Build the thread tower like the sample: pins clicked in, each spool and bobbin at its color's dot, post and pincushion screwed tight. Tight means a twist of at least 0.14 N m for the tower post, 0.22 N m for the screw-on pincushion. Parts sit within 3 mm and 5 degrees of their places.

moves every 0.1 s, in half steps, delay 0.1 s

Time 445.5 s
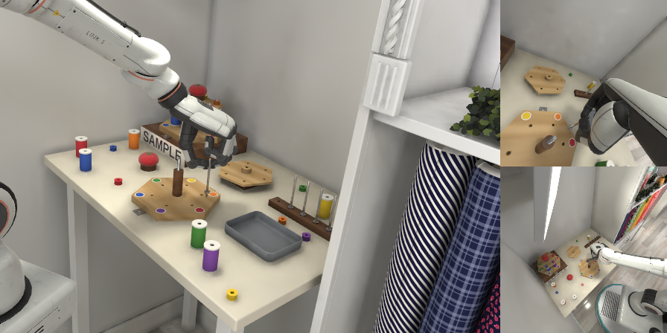C524 R491624509509600502597491521000t524554654i526575657m509564590r485561580l469559573e401520416

R425502478500498500500
R440504483
R454506487
R469510492
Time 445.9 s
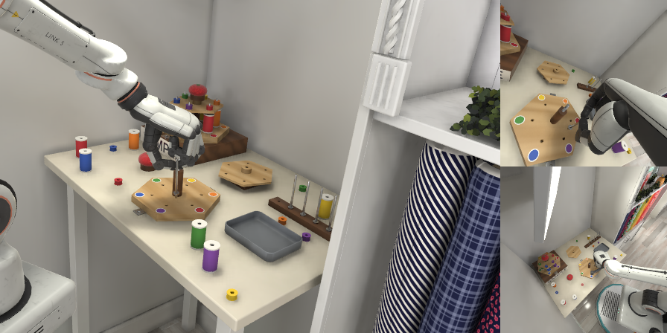C524 R474624504512599503597487522000t524554654i526575657m509564589r486561579l468559572e395522403

R484512497
R494510498t500506498i501494497
Rt501503499i501496498
Rm500500502r500500501l501499501
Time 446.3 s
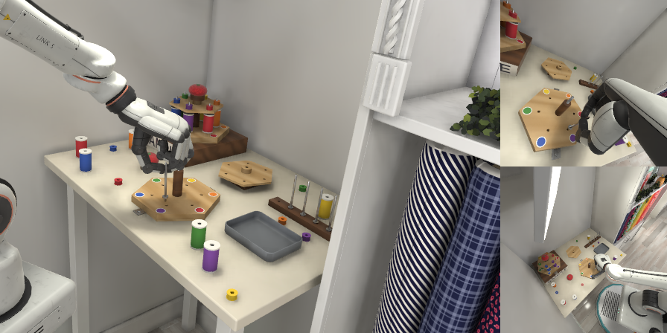C524 R470626502511599503597489522000t524554654i526575657m509564589r486561579l468559572e395522401

Rm500499503r500499502l501499502
Rt500503499m500499503r500499503l501499503
hold
R500500500
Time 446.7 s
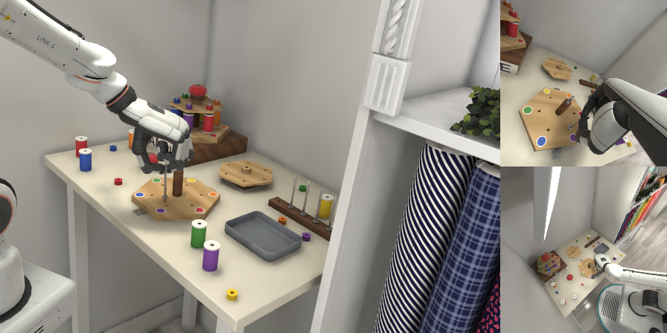C524 R469626502511599503597489522000t525554655i527575657m509563592r486560582l469558574e395522401

R502500501
hold
hold
hold
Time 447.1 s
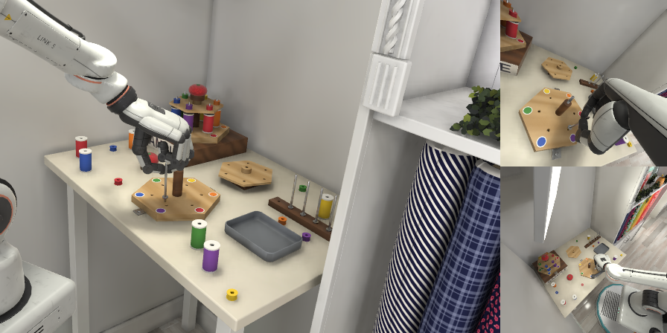C524 R470626503511599503597489522000t524554655i527575657m509563592r486560583l469558575e395522401

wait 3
R506502502491500501500
R511506504486500504500
R510508503488500505500m500500501
R504508499
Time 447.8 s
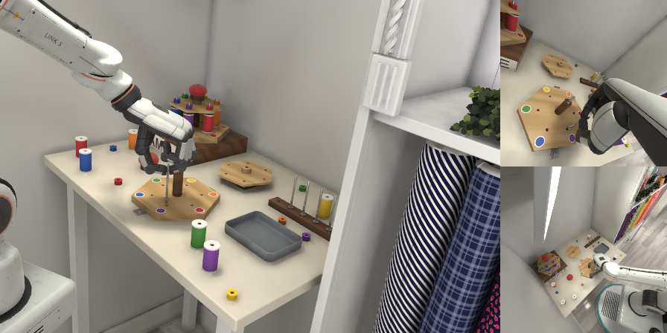C524 R471627503509600496597492523000t524554655i527575657m509563592r486560583l469558575e397521405

R501506498
R500508500
R500508500
R500510500
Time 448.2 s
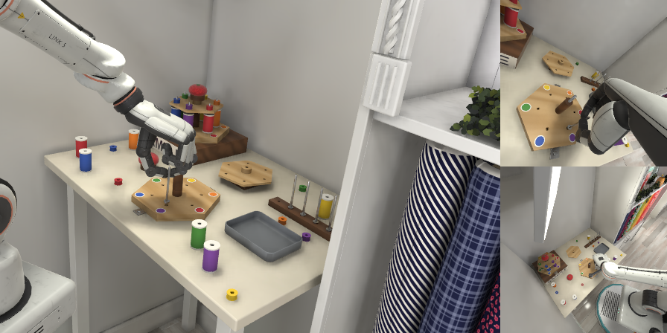C524 R471629503508600495597493523000t524554655i527575657m509563593r486560583l469558575e398521407

Rm500500499l501500500
Rt501504498i501495497r500500499l501501499
R499504497t501505498m500501498r500501498l500501498
Ri501494497m500501497r500501497
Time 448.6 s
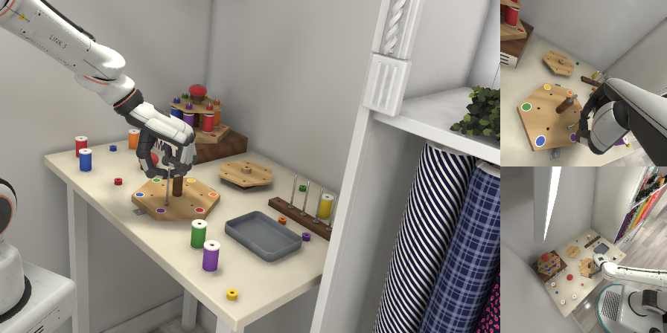C524 R471630503508600495597493523000t524554654i527575656m509563592r486560582l469559574e398521408

Rt501509497i501491496m500500499r500501499
R500506500t502516492i503484490m500500501r500500501l501499501
R500508500t504525486i505477484r500500501l501500501
R500512500m500500499r500500499l501500500
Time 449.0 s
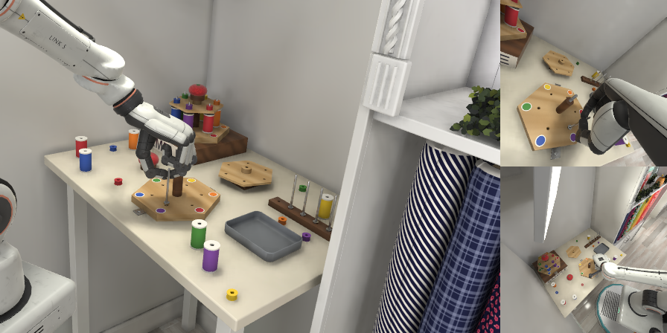C524 R471630503508600495597493523000t524554654i527575657m509563591r486561582l469558574e398521408

R499516497i505476483l500501499
R497520497r499501498
R497522497m500501499l500500499
R497522497
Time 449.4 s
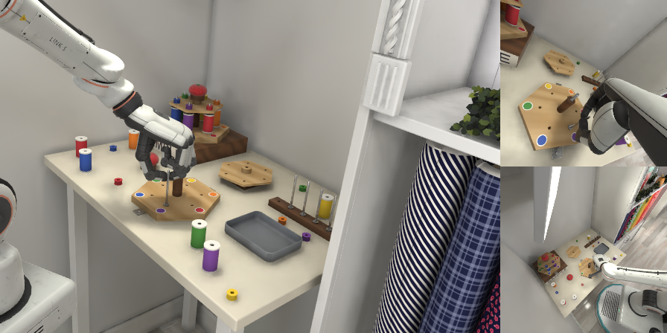C524 R471631503509600495597493523000t524554654i527575657m509563590r486561580l469559573e398521409

R497528495500502500500
hold
hold
hold
R501516496
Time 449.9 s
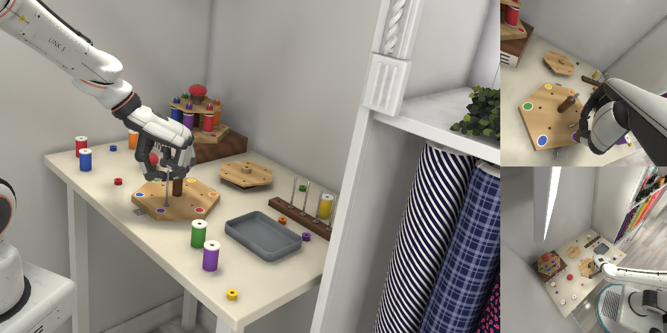C524 R471631503509599496597492522000t524554654i527575656m509564589r485561580l468559572e398521409

R503508497
R503506497
hold
hold
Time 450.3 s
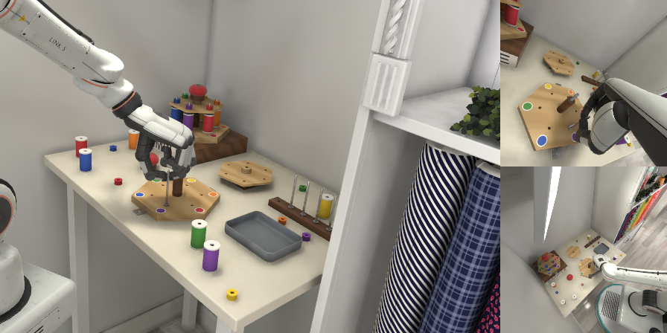C524 R471631503509600496597492522000t524554654i527575656m509564589r485561580l468559572e398521409

R501500498t503522489i504480487m500500499r500500499
R501496498t502518491i503483490
Rt502515492i503485491l501501499
R503496499t502511494i502489493m500501498r500501498l500501499
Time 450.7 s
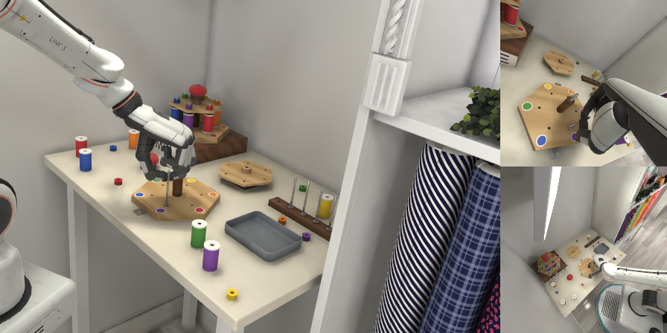C524 R471631503509600495597493522000t524554655i526575657m509564588r485561579l468559572e398521408

Rt502508496i502491495m500500499
Rt502509495i502491494r500501499
Rt501507496i501493495m500500501
R500498500t500502499i500498499
Rt500499500i500501500m500501500
Ri500502500m500500499
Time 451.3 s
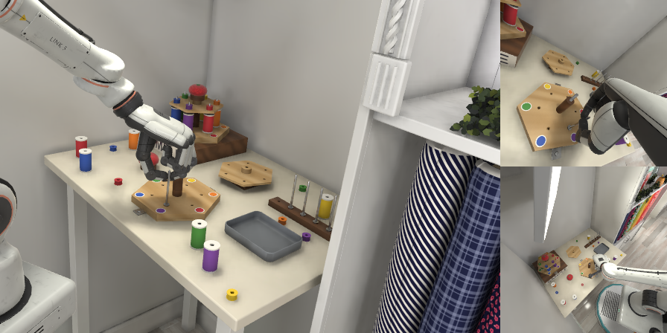C524 R471631503509599495597492522000t524554655i526575657m510565588r486562578l468560571e398521408

Rt500498500i500502500
Rt500497500i500503500
Rt500494500i499507500m500499504r500499502l500499502
Rt500491500i498511500m500497510r500495505l502496504
Rt501495499i499508499m499498512r500498506l501498505
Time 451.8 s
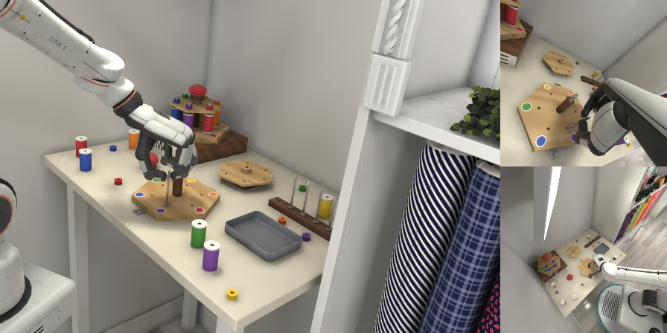C524 R471630503509600495597492522003t524548655i526582657m510564590r486561580l468559572e398521408

R501488498m499498510r500498510l501498508
R501470498t500501500m500500507r500499508l501499506
R510450501500496500500m500500503r500500505l501500502
R526436504499492502500m500501503r500500503l501500502
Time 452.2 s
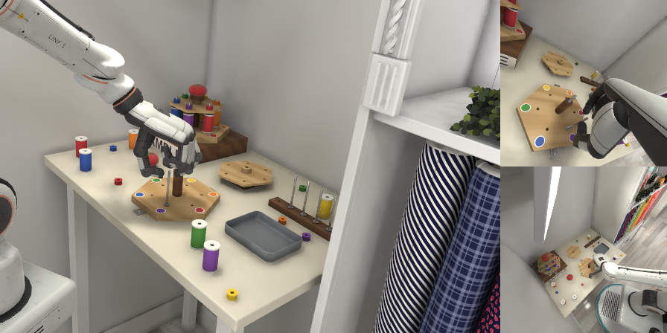C524 R471626503509600495597492523009t524545655i525588656m509561603r486557590l469556581e397521405

R552446508499488504500r500500503l501500502
R580464513501482504500m500500502l501499503
R596486514501478503500l500500502
R603496514501478503500m500500501l500500502
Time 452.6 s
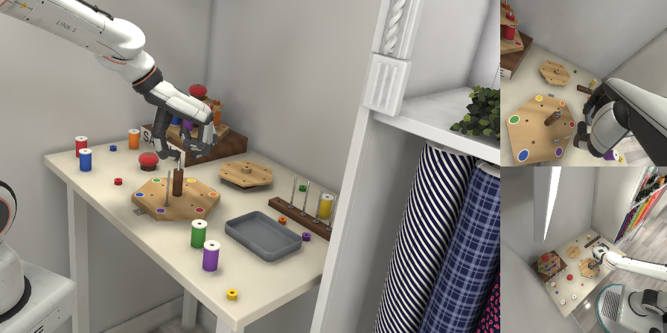C524 R482617505506600496595495532008t524545655i525588656m509562604r486558593l470556583e396521408

R604502515501478503500
R604504515504478501500
R605504513504478501500
R607502514504478501500
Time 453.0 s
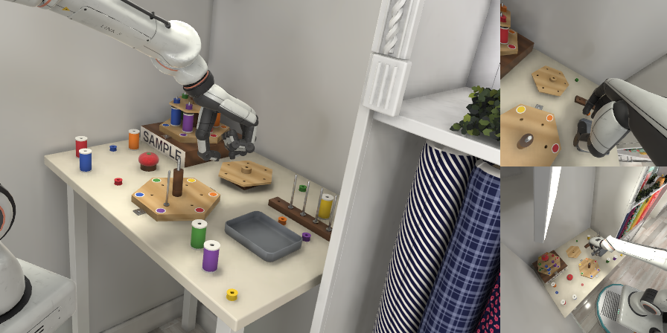C524 R504617509503600497588499548008t524545655i525588656m509561605r486558594l469556585e405520421

R605502513504478501500
R599504513504480501500
R589504512504482499500
R579506511504484499500
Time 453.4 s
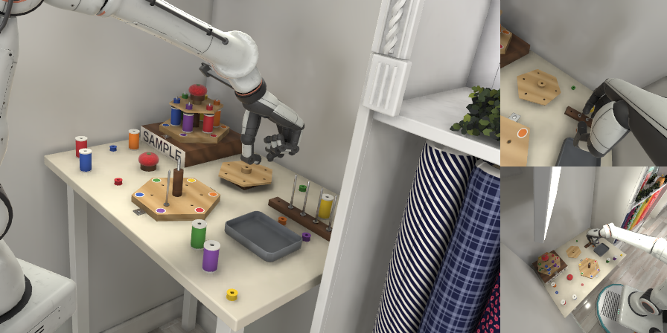C524 R526618512500600498579501562008t524545655i525588656m509561605r486558594l469556585e421523431

R564506510
R550508508503498499500
R532510504
R518514502
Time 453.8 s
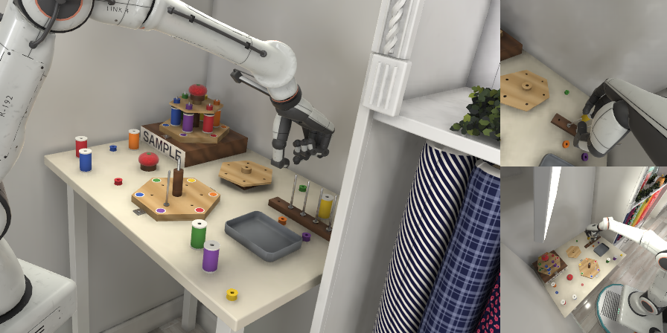C524 R542620514499600500573501568008t524545655i525588656m509561605r486558594l469556585e435528437

R506510502
hold
hold
hold
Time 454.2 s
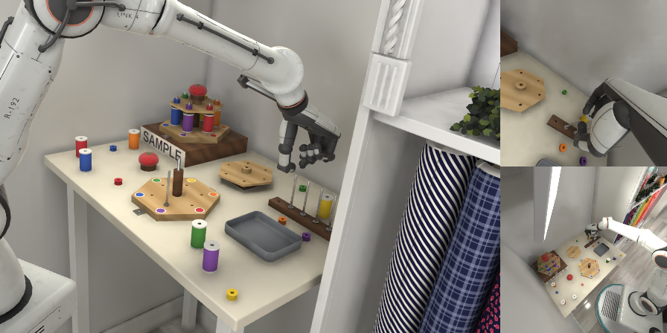C524 R544622515500600500574500568008t524545655i525588656m509561605r486558594l469556585e436529438

hold
hold
hold
R496498499
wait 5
R498514499t500505500i500495500
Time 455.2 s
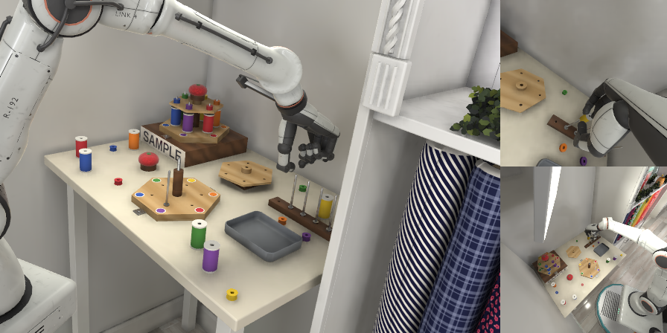C524 R544621515500600500574500568008t524545655i525588656m509561605r486558594l469556585e436529438

R497530501
R497540501t500504500i500495500
R499536502t500503500i501495500
R498530499500500500500i501495500
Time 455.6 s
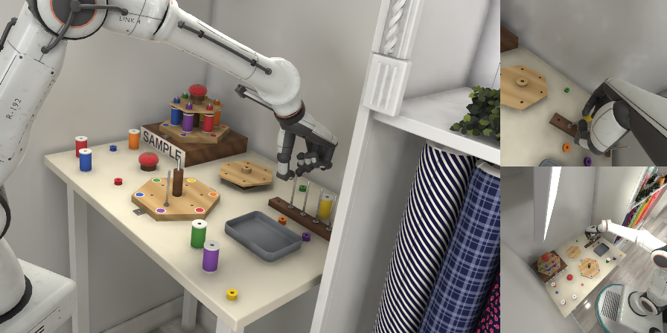C524 R544628515500600500574500568001t524550655i525583657m509561605r486558594l469556585e437530439

R498520499t500503500i500495500
R498508499t500504500i500495500
Rt500504500i500495500
Rt500504500
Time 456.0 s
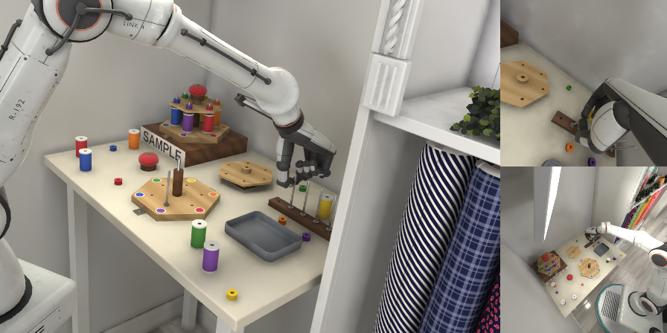C524 R544632515500600500574500568000t524554655i526577657m509561605r486558594l469556585e439531440

Rt500501498i500498498
Rt501503497i501496497m500500497r500500497l501500497
Rt501506496i501493495m500499495r500500496l501501496
Rt501505498i501495497r500500496
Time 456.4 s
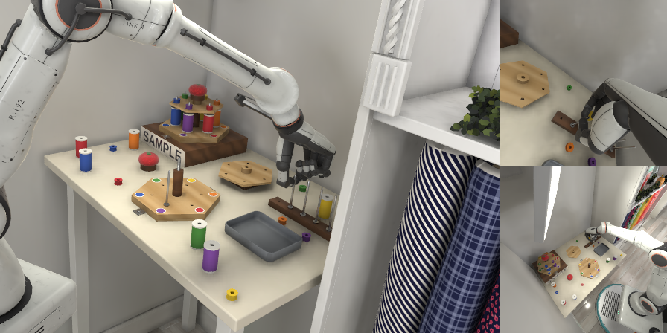C524 R544632515500600500574500568000t525554654i526576657m509562603r486558592l470556583e439531440

Rt500502499i500497498m500500495r500500496l501501496
R499494497i500498499m500500495r500500496
R496480499m500500496r500501496l500501497
R488464498m500501497r500501497l500501497
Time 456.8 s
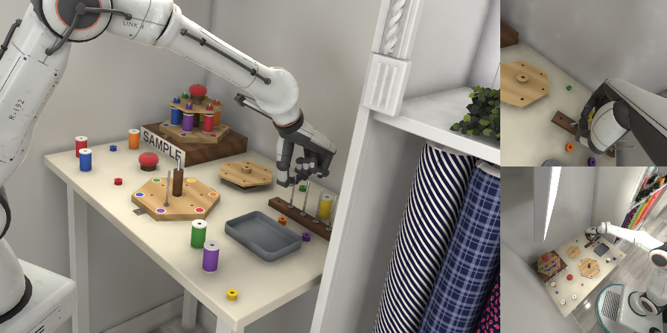C524 R544632515500600500574500568000t525554654i526577657m509561597r486558587l470557578e439531439

R459456497501500498500r499501497
R429456498
R408454498503500499500i500497498m500501499r499501499
R398456496503498499500t501503499i501496498m500501498r500502498l500500499
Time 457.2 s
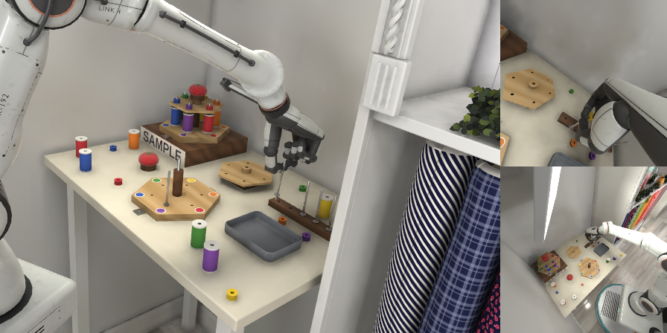C524 R531621515502600501574498567000t524555654i526576656m509562594r486558584l469558576e426524434

R396458496501498498500t501504499m500501497l500501498
R393458499501500498500t501505498i501495498m500501497r500501497l500501498
R393460499m500501497r500501498l500501498
R394460497502500501500t500506498i501494497r500501498
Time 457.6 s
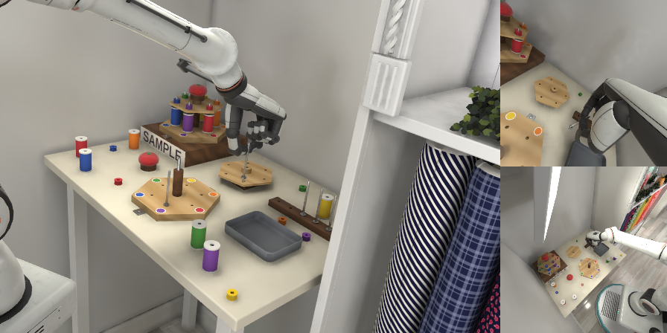C524 R511613515504600503574495567000t525555654i527576657m509564591r486560581l469559574e412521426

R396460498
R396460498502498501500i501493496
R396458498t501506497m500500499
R396462498
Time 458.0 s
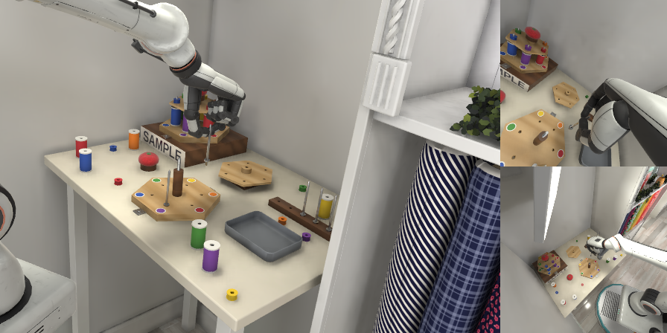C524 R488604514506600505573492567000t524555655i526576657m510564590r486561580l469560573e396521412

R393476499502500501500
R398498498
R412534499500498500500
R437568501
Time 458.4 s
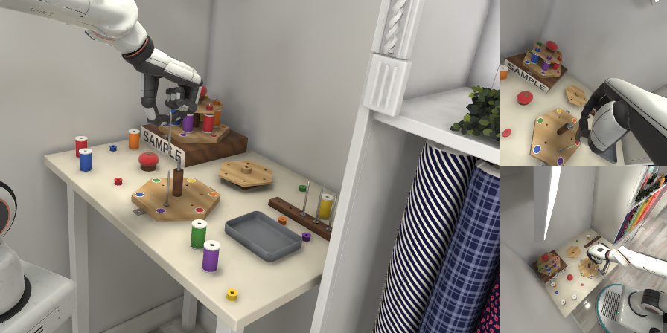C524 R466601514508599507573489567000t524555654i526576657m510564589r486561580l469560573e388524396

R464584501501498503500
R484582499
R496568499
R498554499
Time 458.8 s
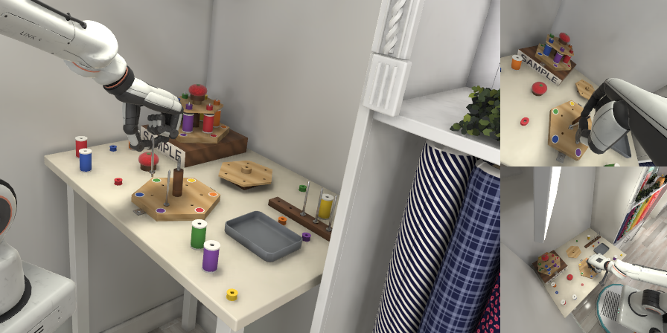C524 R459620513508599507573489568000t524555654i526576657m510564589r486561580l469560573e391524395

R498540499
R500524500
R500512500t501505498i501494497
R500502500t501503499i501496498
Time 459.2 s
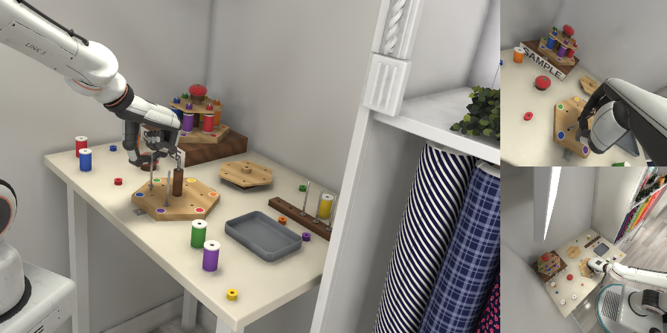C524 R459626514508599507573490568000t524555654i526576657m510564589r486561580l469560573e392523397

Ri501497498m500499502r500500501l501499501
Rm500499503r500499502l501499502
Rm500499503
Rm500500503r499499502l501499502
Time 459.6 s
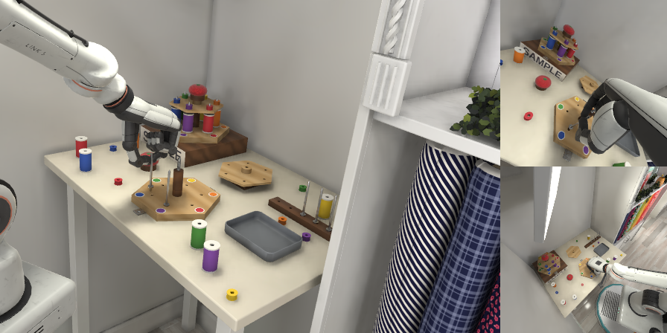C524 R459626514508599507573490568000t525555655i527576657m510563591r486560581l469559574e392523397

R503500499
R504500499
hold
R502498501
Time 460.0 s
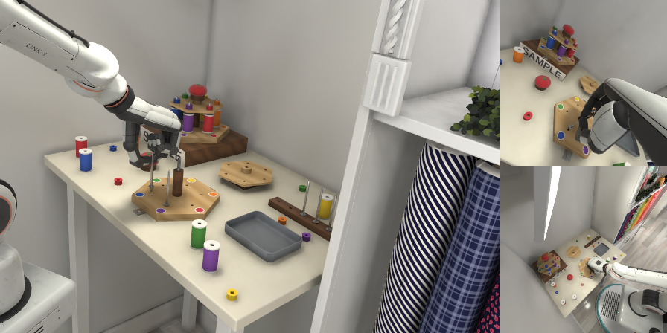C524 R460626514508599507573490568000t525555655i527576657m510563593r485559583l469558575e392523398

hold
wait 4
R503502503494500500500
R507506504487500500500
R505508504
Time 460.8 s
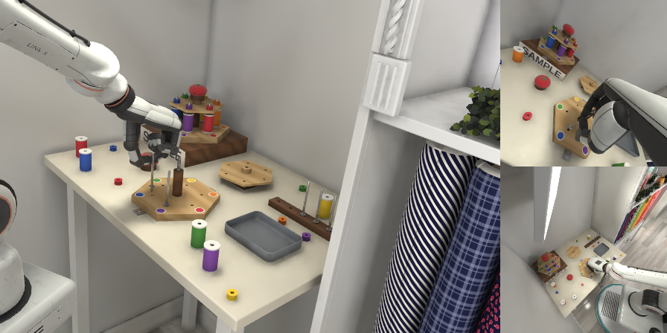C524 R460626514508600504573492568000t525555655i527576657m510563593r485559583l469558575e394522400

R500508500
R498508499
R500508500
R500508500
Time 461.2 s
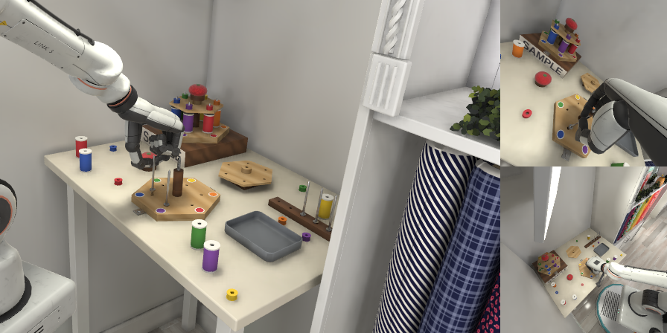C524 R460628514508600501573493568000t525555655i527576657m510563593r485559583l469558575e394522402

R501510498
hold
Ri500496498m500500499r500501499l501500499
Rt501504498i501495498m500500498r500501498l500501498
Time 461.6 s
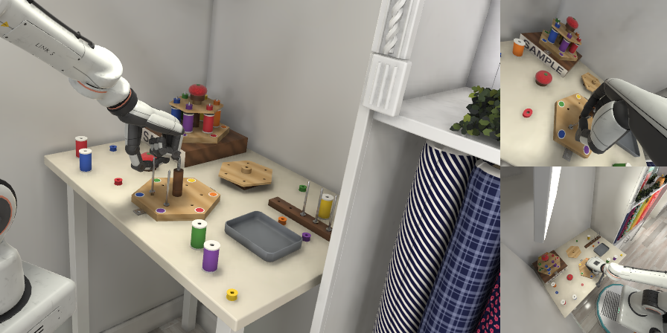C524 R460630514508600502573493568000t525555654i527576656m510563593r485559583l469558575e395522402

Rt501505498i501494498m500500497r500501497
Rt501508496i501492496r500501499
R500504500t502516492i503485491m500500501r500500501l501500501
R501508498t504524486i505478485m500500501r500500501l501500501
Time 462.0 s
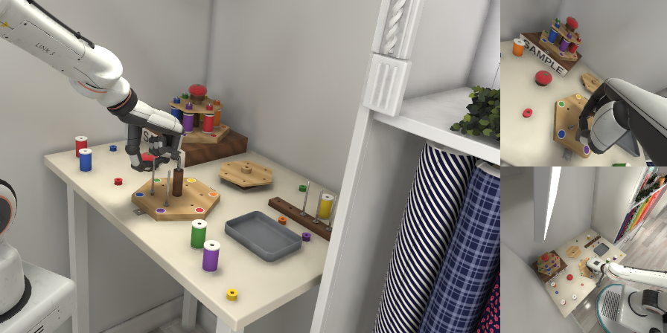C524 R460630514508600502573493568000t524555654i526576657m510563591r486560581l469559574e395522402

R499512497t504525485i505477484m499500500r500500499l501500499
R499514497m500501498r500501498
R499518497498500499500t504525486m500501498
R497522495l500501499
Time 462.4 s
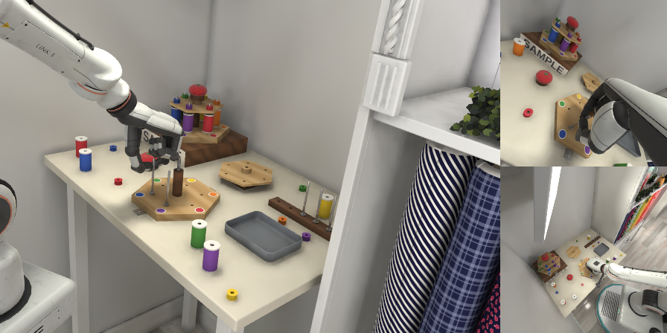C524 R460631514508600502573493568000t525555654i527576657m509564590r486561580l469559573e395522403

R497522495
R497524495
hold
hold
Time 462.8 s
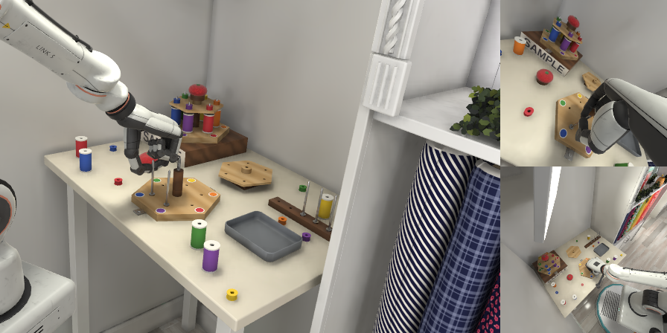C524 R460632514509600502573492568000t524555654i527576656m509564589r486561580l469560572e395522403

R501514496
R503506499
R503504499
hold
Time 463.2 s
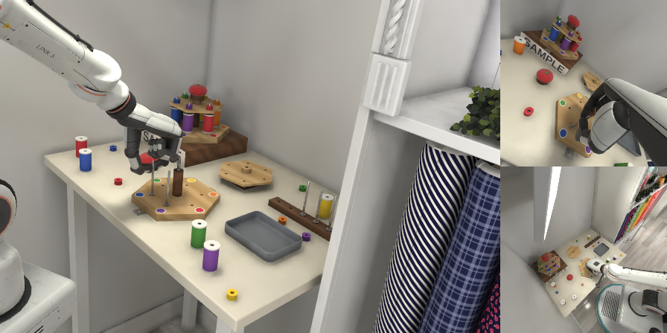C524 R460632514508600501573493568000t525555654i527576656m509564589r486561580l469560572e395522403

hold
R503500499t503523486i504478485m500500499r500501499
R503494499t503519489i504481488
Rt502516492i503484491
R500494500t502512494i502488494m500500499r499501498l500500499
